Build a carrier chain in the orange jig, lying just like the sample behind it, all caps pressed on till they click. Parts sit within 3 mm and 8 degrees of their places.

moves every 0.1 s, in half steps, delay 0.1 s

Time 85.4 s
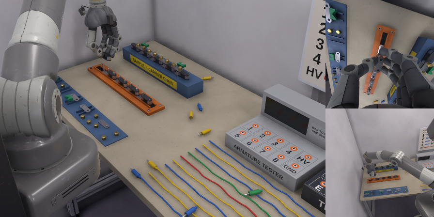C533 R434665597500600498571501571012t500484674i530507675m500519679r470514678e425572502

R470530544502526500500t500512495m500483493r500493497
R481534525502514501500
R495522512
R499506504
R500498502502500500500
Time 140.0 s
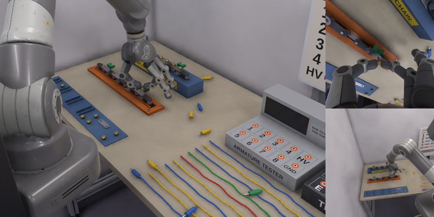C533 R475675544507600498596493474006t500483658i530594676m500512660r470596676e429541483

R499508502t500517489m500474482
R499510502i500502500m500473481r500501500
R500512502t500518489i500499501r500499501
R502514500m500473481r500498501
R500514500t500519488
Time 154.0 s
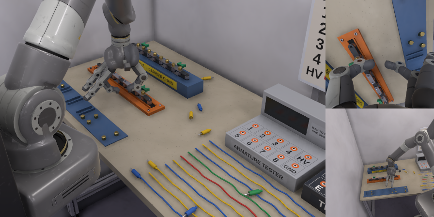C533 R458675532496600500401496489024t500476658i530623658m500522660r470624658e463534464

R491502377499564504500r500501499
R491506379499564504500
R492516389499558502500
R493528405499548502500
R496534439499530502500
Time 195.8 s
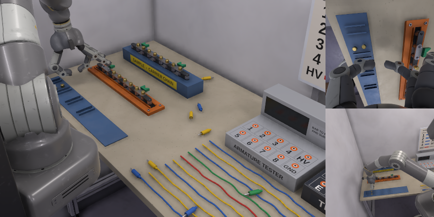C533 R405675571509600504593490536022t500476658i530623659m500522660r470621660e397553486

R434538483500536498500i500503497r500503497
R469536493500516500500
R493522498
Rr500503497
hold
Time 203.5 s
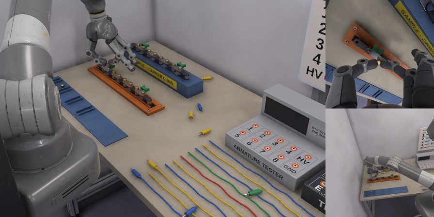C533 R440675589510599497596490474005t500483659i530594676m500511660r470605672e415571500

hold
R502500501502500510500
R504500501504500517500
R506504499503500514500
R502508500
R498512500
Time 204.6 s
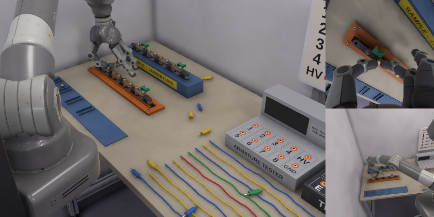C533 R441678589501600500597499474005t500483659i530594676m500511660r470605672e419571501

R500528500
R500534500
hold
hold
hold
hold
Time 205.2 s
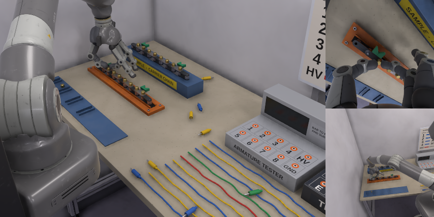C533 R441679589501600501597499474006t500483658i530594676m500513659r470605672e419571501

R500516500t500509495m500485492r500502499
R500502500t500500501m500499500r500501500
R500500500t500498500m500501500
Rt500497500m500503500
Rt500495500m500504500
Rt500495500i500509496m500507500r500506496
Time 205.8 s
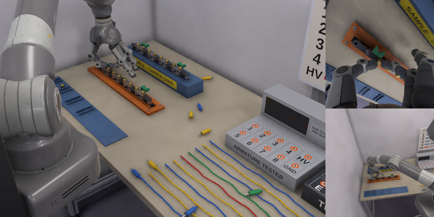C533 R441679589501600499597499474010t500481658i530594676m500514659r470605672e419571501

Ri500516492r500512491
Ri500521488m500504501r500509493
Ri500519488r500513490
Ri500514490
R500496498t500499500i500508493m500502500r500509493
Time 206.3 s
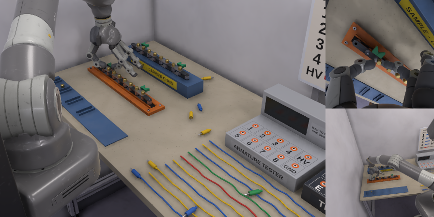C533 R441679589501600500597498474020t500477658i530618663m500520660r470615666e419571501

R498486499500498500500t500499500i500504496r500505496
R489476497500492500500i500503497r500505496
R464482486500474498500
R434492475500454498500
R410498466499438496500
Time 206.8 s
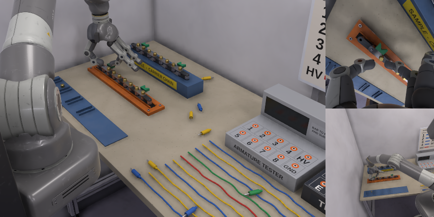C533 R437676588502600500599498483022t500476658i530621660m500522660r470623658e417567499

R400498462501430496500i500505496
R396500461501428496500
R396504461501428496500i500502498
R405516465500434498500
R421526470500444498500
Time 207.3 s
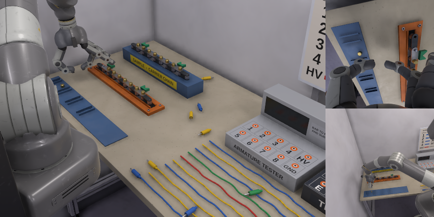C533 R408676577505600504585494552022t500476658i530625657m500522660r470625657e405555490

R452532481500466500500
R477532491500484500500
R493522498
hold
hold
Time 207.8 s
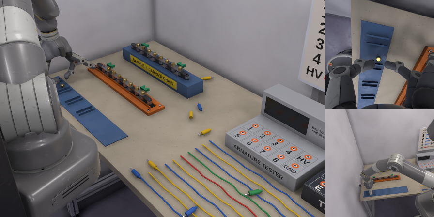C533 R398683574505600505571493571023t500476658i530625657m500522660r470625657e403557490

hold
R502500500
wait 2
R502506500t500505500m500495500
R502514500
R500516500m500495500
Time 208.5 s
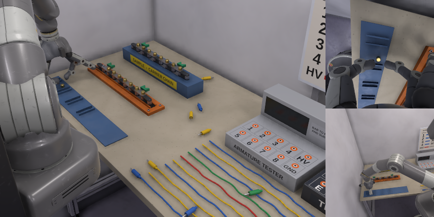C533 R398684574505600505571493570018t500478658i530625657m500520660r470625657e403557491

R500516500t500503500m500495500
R500512500t500503500m500495500
R500506500t500503500m500495500
R500502500t500504500m500495500
Rt500504500m500495500
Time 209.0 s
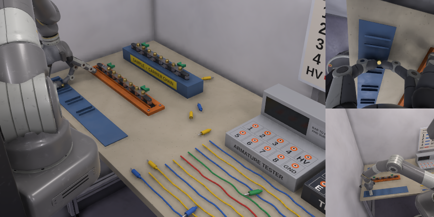C533 R398687574505600505571493570007t500483658i530625657m500513660r470625657e403559492

Rt500501499i500499501m500497498r500499501
Rt500503497i500494505m500493495r500496504
Rt500506495i500493506m500489492r500493506
Ri500493506m500488493r500491507
Rt500508496i500492506r500491507
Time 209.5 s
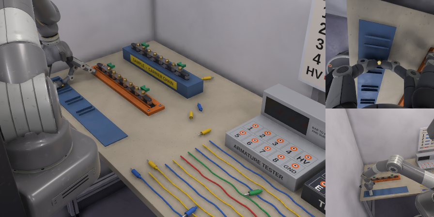C533 R398687574505600505571493570006t500483658i530619661m500512660r470618663e403559492

Ri500492506r500494504
Ri500492506r500497502
Ri500492505
R502498500t500507496i500492505
R502482501500498500500
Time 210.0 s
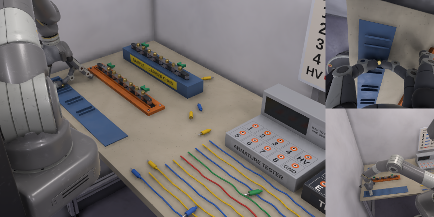C533 R398687574505600505571493570006t500483658i530607670m500512660r470606672e403559492

R507464504500496500500i500494503r500502498
R520448514500490500500
R536444522500482500500i500496502
R556452538500470500500i500495502
R576468550498460500500
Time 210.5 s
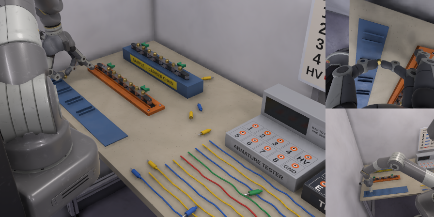C533 R404676578505600506563493578006t500483658i530600674m500512660r470602674e409554491

R590486558498454500500
R595494561500452502500i500498501
R590498558500454502500
R578502551500460500500
R554510536500472500500
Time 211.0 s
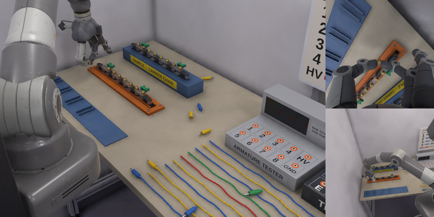C533 R428672593501600506524494597006t500483658i530595676m500512660r470602674e427566499

R532514521500482500500
R514510509
hold
R498500499502500500500
hold
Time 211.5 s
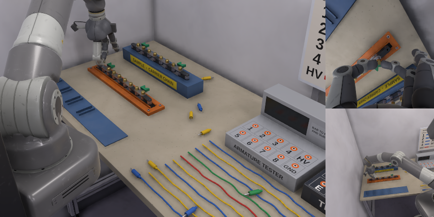C533 R434675597501600505513494599006t500483658i530595676m500512660r470602674e430570501

R500498500
hold
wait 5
R500504500t500512493i500502499m500481488r500508495
R501508498t500517489m500473481
R501512498i500501499r500506496
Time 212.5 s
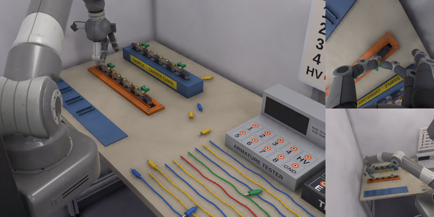C533 R434675597501600506513494599006t500483658i530595676m500512660r470602674e430570501

R500512500t500518489i500499500m500472481
R500514500t500518488
R500514500m500473481
R500516500
R500520500
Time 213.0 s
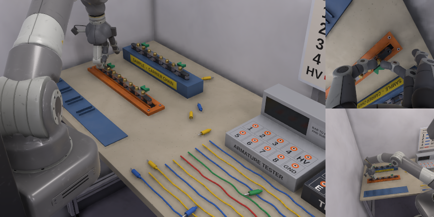C533 R434678597501600506513494599006t500482659i530595676m500511660r470604673e430572502

R500528500
R500534498
R500534498
hold
hold
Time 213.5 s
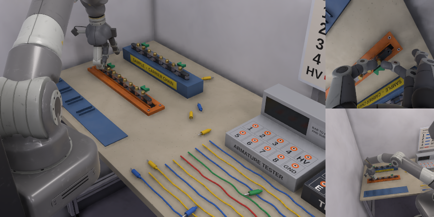C533 R435679597501600507513493599007t500482657i530595676m500512659r470604673e430573502

hold
R500516498t500512494m500481489r500502498
R500502498t500503499m500495498r500501500
R500500498t500499500m500501500
Rt500497500m500502500r500502499
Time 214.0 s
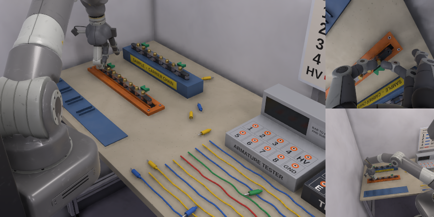C533 R434679597501600506513494599007t500482658i530595676m500512660r470603673e430572502

Rt500496500m500504500
Rt500494500i500504498m500507500r500503499
Rt500497500i500515492m500507500r500511493
Ri500517491r500509494
Ri500520488r500513490
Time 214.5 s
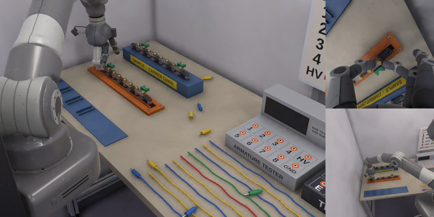C533 R434679597501600506513494599019t500477657i530604671m500519660r470610669e430572502

Ri500515489r500510492
R500496500t500496500i500510492m500504500r500509492
R502476500t500488501i500505496m500512500
R501452498t500484506i500503497m500520510r500503497
R501418494t500483511i500505496m500516511
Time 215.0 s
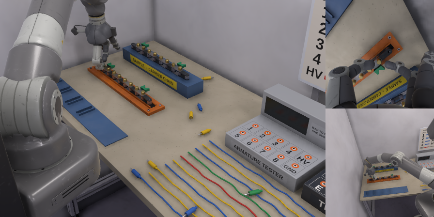C533 R435675597501600506513494599034t500471658i530621660m500528660r470620661e430569501

R499392486t500487511m500511510r500503497
R498388474m500504504
R496402460
R495430446r500503497
R496454431r500503497
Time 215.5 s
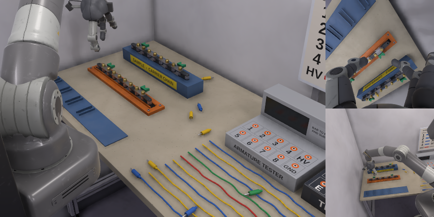C533 R434649590501600507513493599064t500455671i530624657m500543672r470619662e429549489

R494478415r500506494
R493494405
R493506421
R495510452
R497508480
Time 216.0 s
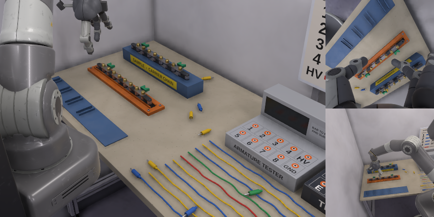C533 R432646569501600507513493599064t500455670i530625657m500543672r470619662e428534475

R501504494
hold
hold
hold
hold
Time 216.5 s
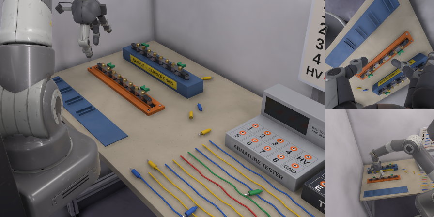C533 R432646567501600506513494599064t500455670i530625657m500543672r470619662e428533474

hold
hold
hold
hold
hold
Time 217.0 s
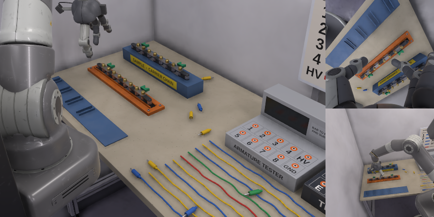C533 R432646567501600506513494599064t500455670i530625657m500543672r470619662e428534475

hold
hold
hold
hold
hold
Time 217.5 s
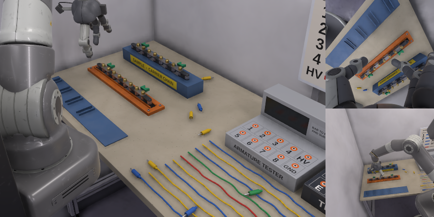C533 R432646567501600506513494599064t500455670i530625657m500543672r470619662e428534475

done
